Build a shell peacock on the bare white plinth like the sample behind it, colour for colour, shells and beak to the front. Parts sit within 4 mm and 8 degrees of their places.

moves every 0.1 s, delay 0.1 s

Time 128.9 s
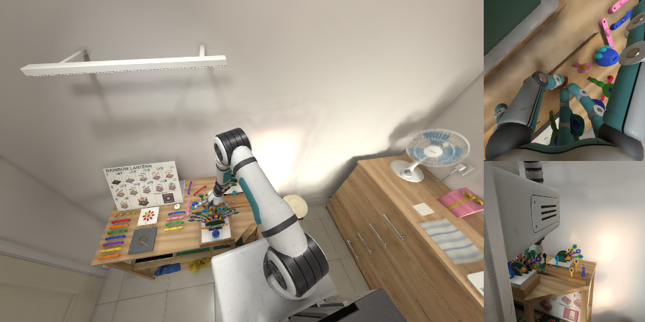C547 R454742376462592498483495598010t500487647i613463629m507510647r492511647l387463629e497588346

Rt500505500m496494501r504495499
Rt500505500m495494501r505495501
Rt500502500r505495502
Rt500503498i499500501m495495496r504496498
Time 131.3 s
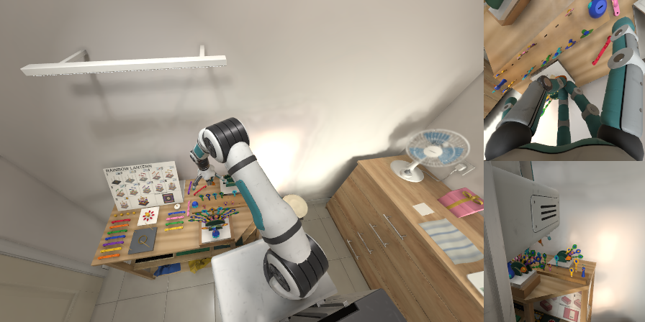C547 R455707397510599507481495598001t500492647i599468640m505505649r493507647l402468640e493573335

R504528525503500484500
R505534522504500483500
R506538519503500484500
R507538516503500486500
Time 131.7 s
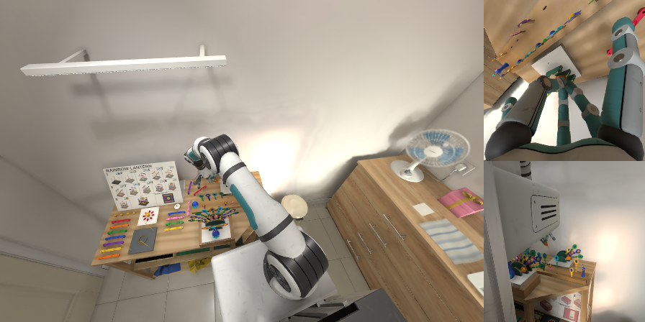C548 R456717408533594510480497598001t500492647i599468640m505505649r493507647l402468640e486594341

R508533512502500489500
R508527508502500492500
R508520505502500495500
R508515503501499497500
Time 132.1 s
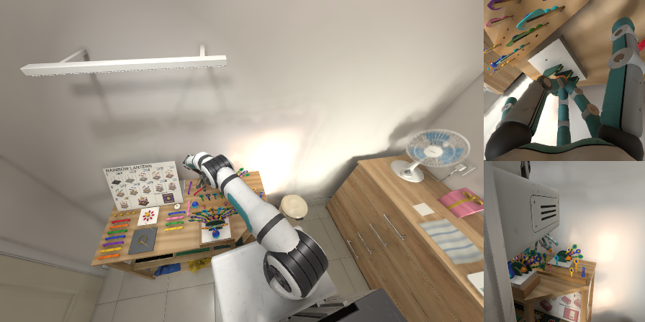C548 R460732414548587512480497598001t500492647i599468640m505505649r493507647l402468640e483618343

R506508502501499498500
hold
hold
hold
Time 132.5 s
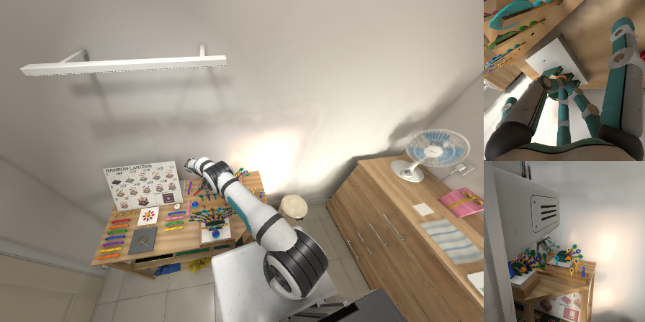C548 R462736415552585514479497598001t500492647i599468640m505505649r493507647l402468640e483624343

hold
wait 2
R501499499501500502500
R502498499502500503500
R502498499502499504500
